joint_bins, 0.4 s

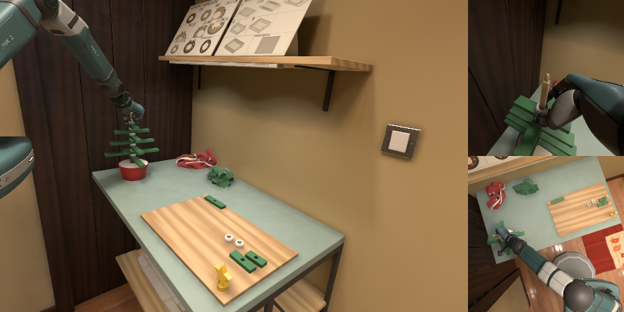R joints -58 38 96 -3 47, 395 599 274, -20 51 -84, 92 38 1, 16, tips 16 26 124, 15 70 125, 6 44 66. Torso joints 755. Base. Camera 413 -659 520, 35 88 -30, 93 -35 8

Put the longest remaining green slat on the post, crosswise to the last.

128 128 128 128 128 54 128 125 128 128 128 128 128 128 134 128 128 128 128
